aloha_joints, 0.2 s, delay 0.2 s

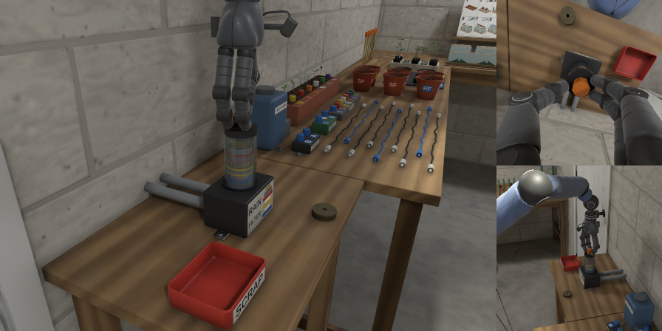R joints 132 13 -117 104 -65 35 60, 700 49 211, 1 0 -100, -49 87 -1, 37, tips 0 -30 176, 15 29 179, -15 29 178. Torso joints 516. Camera 272 492 398, 61 -67 -42, -73 -68 2
[2.302, 0.228, -2.035, 1.810, -1.133, 0.613, 1.045, 0.24, 0.000, -0.030, 0.176, 0.015, 0.029, 0.179, -0.015, 0.029, 0.178, 0.516]

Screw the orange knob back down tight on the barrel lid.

[2.364, 0.195, -2.120, 1.814, -1.025, 0.659, 0.277, 0.24, 0.000, -0.030, 0.176, 0.015, 0.029, 0.178, -0.015, 0.029, 0.178, 0.514]
